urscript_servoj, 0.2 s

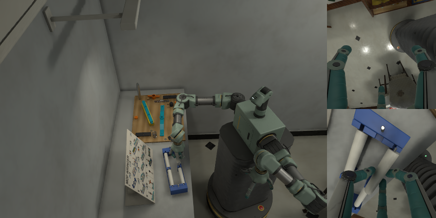R joints 88 29 -93 97 -124 103 46, 510 -118 76, 0 1 -100, -99 17 0, 24, tips 0 -24 147, 13 11 144, -14 12 144. L joints 153 76 -109 130 -108 145 -88, 253 360 329, 0 0 -100, 0 -100 0, 142, tips 0 82 147, 71 -41 147, -71 -41 147. Torso joints 305. Base. Camera 858 898 1624, -18 -68 -71, -95 31 -6
servoj([1.5342, 0.5089, -1.6276, 1.6919, -2.1698, 1.7895, 0.7973]) # right
rq_move(212) # right
set_thumb([0.000, -0.024, 0.147]) # right
set_index([0.013, 0.011, 0.144]) # right
set_middle([-0.014, 0.012, 0.144]) # right
servoj([2.6702, 1.3275, -1.9108, 2.2772, -1.8893, 2.5317, -1.5404]) # left
rq_move(0) # left
set_thumb([0.000, 0.082, 0.147]) # left
set_index([0.071, -0.041, 0.147]) # left
set_middle([-0.071, -0.041, 0.147]) # left
set_torso([0.305])
set_base([0.000, 0.000, 0.0000])

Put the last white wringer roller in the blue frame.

servoj([1.5241, 0.4997, -1.6422, 1.6873, -2.1803, 1.7830, 0.7891]) # right
rq_move(239) # right
set_thumb([0.000, -0.013, 0.143]) # right
set_index([0.009, 0.004, 0.142]) # right
set_middle([-0.011, 0.006, 0.142]) # right
